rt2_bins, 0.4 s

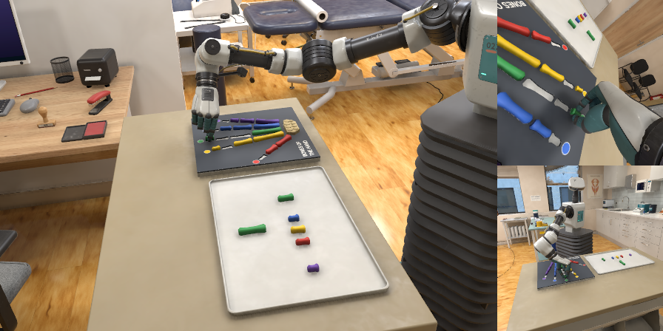R 501 -593 833, 15 -10 -98, 54 84 0, 1, tips 15 36 124, 16 58 125, 7 45 62, -10 42 56, -22 42 51. Base. Camera 1148 429 1458, -52 -68 -52, -77 63 -6

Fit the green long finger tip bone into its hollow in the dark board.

0 128 128 128 128 128 128 211 128 120 128 127 135 128 128 127 135 128 127 134 128 126 133 128 128 128
